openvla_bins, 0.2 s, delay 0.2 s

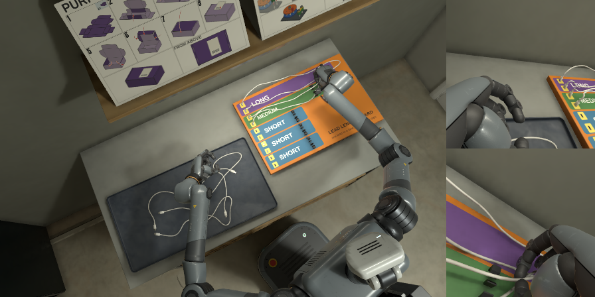R 433 -297 1598, 5 29 96, -26 -92 29, 0, tips 18 38 108, 24 50 109, 6 45 63, -14 43 56. L -28 55 1440, 76 -7 65, 45 78 -44, 9, tips 18 -28 107, 26 -64 109, 6 -44 74, -13 -40 67. Base. Camera 1508, -5 -29 -96

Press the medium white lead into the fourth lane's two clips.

128 128 132 130 138 125 0 128 128 128 128 128 128 128 128 128 128 128 128 128 128 128 128 128 128 23 128 128 128 128 128 128 128 128 128 128 128 128 128 128 128
